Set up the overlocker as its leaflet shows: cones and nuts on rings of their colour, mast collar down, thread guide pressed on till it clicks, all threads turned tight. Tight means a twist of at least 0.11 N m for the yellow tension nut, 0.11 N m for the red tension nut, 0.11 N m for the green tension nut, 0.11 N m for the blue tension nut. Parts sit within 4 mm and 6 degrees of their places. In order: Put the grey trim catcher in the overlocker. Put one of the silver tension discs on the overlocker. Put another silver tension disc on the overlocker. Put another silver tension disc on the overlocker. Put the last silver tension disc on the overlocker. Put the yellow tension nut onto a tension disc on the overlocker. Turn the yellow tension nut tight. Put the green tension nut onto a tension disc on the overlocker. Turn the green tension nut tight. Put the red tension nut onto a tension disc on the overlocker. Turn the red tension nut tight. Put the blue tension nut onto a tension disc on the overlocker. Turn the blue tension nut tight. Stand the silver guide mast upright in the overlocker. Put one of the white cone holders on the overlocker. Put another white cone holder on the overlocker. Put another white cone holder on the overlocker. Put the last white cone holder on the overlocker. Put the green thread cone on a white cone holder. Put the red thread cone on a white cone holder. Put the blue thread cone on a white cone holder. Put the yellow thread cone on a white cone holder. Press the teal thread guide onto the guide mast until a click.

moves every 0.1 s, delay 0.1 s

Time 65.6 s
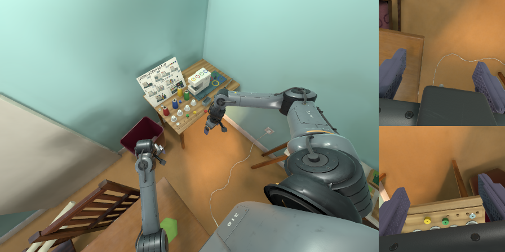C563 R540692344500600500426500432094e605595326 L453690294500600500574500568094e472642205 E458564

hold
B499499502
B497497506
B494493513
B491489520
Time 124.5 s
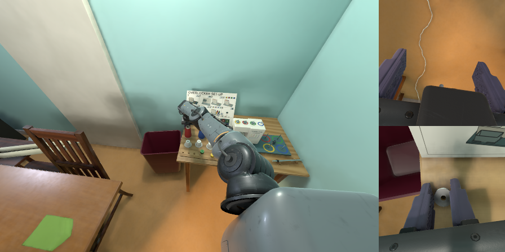C544 R497693452499597524600500504024e520596370 L426699237500600500507500600094e500651186 E414544

R519470495499504500500
R527468492499506500500
R533467490499508501500
R537465490498509501500
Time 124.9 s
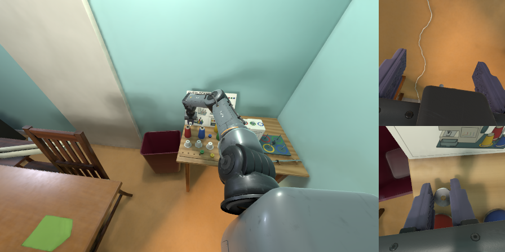C544 R508679450501597524600500495024e538574375 L426700237500600500507500600094e500651186 E414544

R541465489498509500500
R542467488498510500500
R542468488498511500500
R542467489499511500500
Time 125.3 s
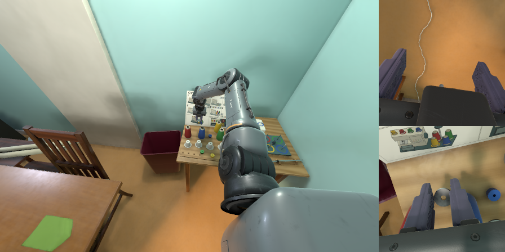C544 R526664445504597522598500480024e548553371 L426700237500600500507500600094e500651186 E414544

R542466490499511500500
R542467490499511500500
R542468490499511500500
R543469489499511500500
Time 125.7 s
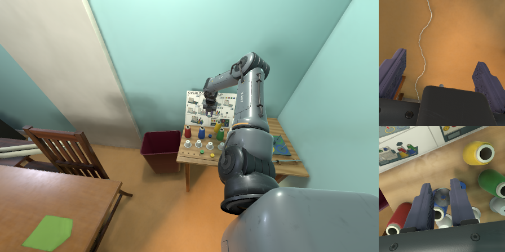C544 R545649440508598520593500463024e558539364 L426700238500600500507500600094e500651186 E414544

R546472489499511500500e523481482
R547476489499512500500
R549481488500512500500
R551486487500511499500
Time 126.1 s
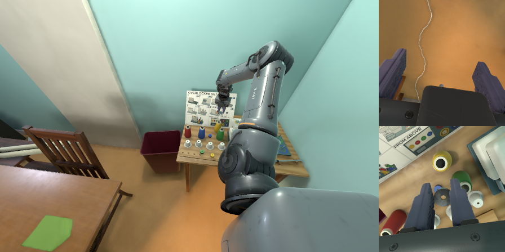C544 R565638435511598518585500447024e568531356 L426699238500600500507500600094e500651186 E414544

R552491487500511499500
R552496487500511500500
R552501487500511500500
R552504487500511499500
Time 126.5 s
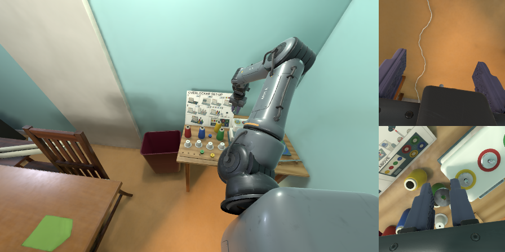C544 R589636429514598516575500434024e577530351 L426699238500600500507500600094e500651186 E414544

R553505487501511499500
R552506487501510499500
R552507487501509499500
R552509487501509499500
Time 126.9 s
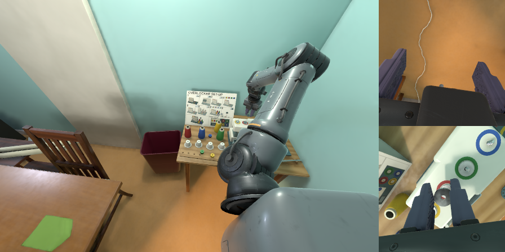C544 R612639423518597515564500423024e584533347 L426699237500600500507500600094e500651186 E414544

R550510488501509499500
R544511489500507499500
R529513493500505499500
R514514496
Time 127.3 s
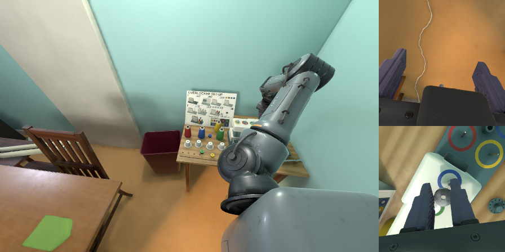C544 R631644419520597513555500416024e590539346 L426699237500600500507500600094e500651186 E414544

R505509499
hold
hold
R499500500
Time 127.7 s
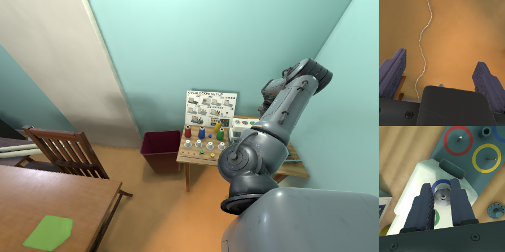C544 R632646418521597513554500416024e590541347 L426699238500600500507500600094e500651186 E414544

hold
R500501500
R500502500
R499504500
R499506500
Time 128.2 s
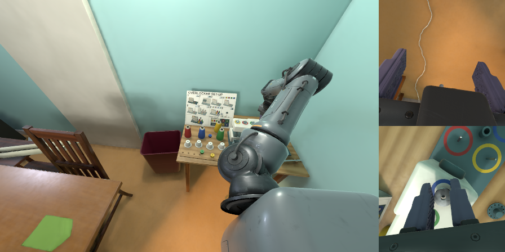C544 R632647418521597513554500416024e591542347 L426699238500600500507500600094e500651186 E414544

hold
hold
R500501500
R500505500
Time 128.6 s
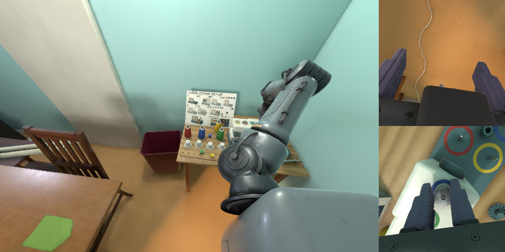C544 R632648418521597513554500416024e591542347 L426699238500600500507500600094e500651186 E414544

R500510500
R500510500
R500508500501501500510
hold
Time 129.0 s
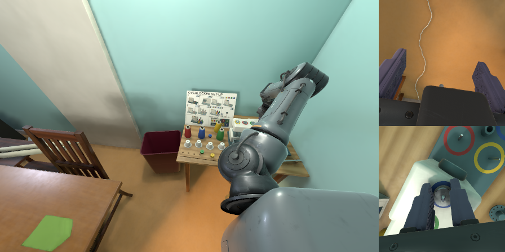C544 R632652418520597513554500416024e591545348 L426699237500600500507500600094e500651186 E414544

R500501500500500500500
hold
hold
hold
